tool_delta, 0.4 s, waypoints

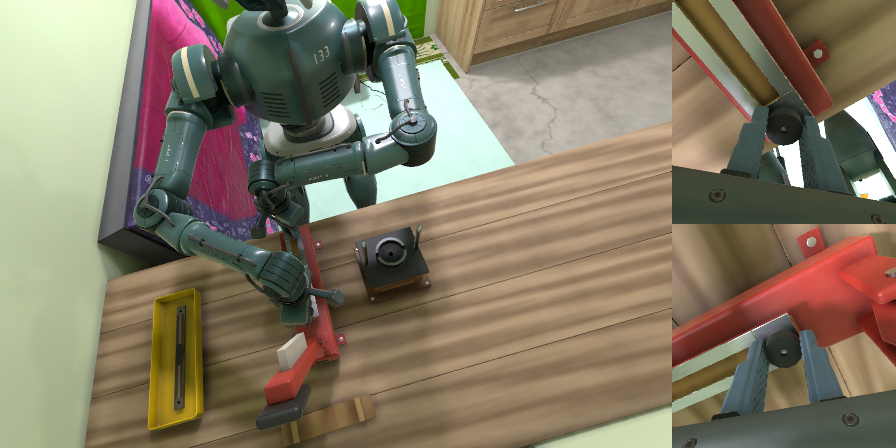R -159 705 207, -2 100 -1, 1 -1 -100, 27. L -210 706 414, 1 100 1, -83 0 55, 27. Base. Camera 803, -11 85 51, 99 13 0

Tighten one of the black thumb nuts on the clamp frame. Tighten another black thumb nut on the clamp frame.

R502500500499501498510 L501502500500501498510 B500500500
